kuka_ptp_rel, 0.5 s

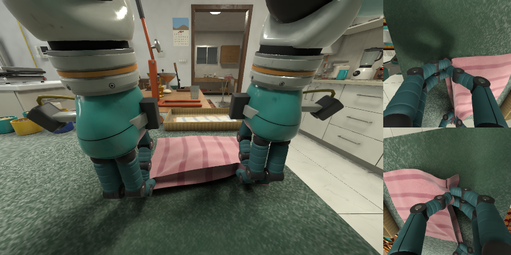R joints 102 56 -82 136 68 -86 -75, 378 -97 30, 22 0 -98, -98 0 -22, 0, tips 0 1 142, 12 13 144, -12 11 145. L joints 133 47 -114 139 -109 59 123, 345 76 27, 19 -1 -98, 98 0 19, 0, tips 0 5 141, 12 -3 143, -12 -2 144. Torso joints 397. Base. Head 0 22. Camera 190 0 180, 93 0 -38, 0 -100 0

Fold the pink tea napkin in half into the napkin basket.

R: PTP_REL {A1 -0.21, A2 -0.08, A3 0.36, A4 0.27, A5 2.02, A6 0.13, A7 0.02}
R: GRIP(48.8)
R: SET_thumb({thumb_x 0.0, thumb_y -60.1, thumb_z 21.4})
R: SET_index({index_x 0.0, index_y 35.1, index_z 10.2})
R: SET_middle({middle_x 0.0, middle_y 45.1, middle_z 13.6})
L: PTP_REL {A1 -0.15, A2 0.27, A3 0.40, A4 -0.09, A5 2.14, A6 -0.66, A7 -1.37}
L: GRIP(49.1)
L: SET_thumb({thumb_x 0.0, thumb_y 50.1, thumb_z 18.1})
L: SET_index({index_x 0.0, index_y -45.5, index_z 12.4})
L: SET_middle({middle_x 0.0, middle_y -51.1, middle_z 13.4})
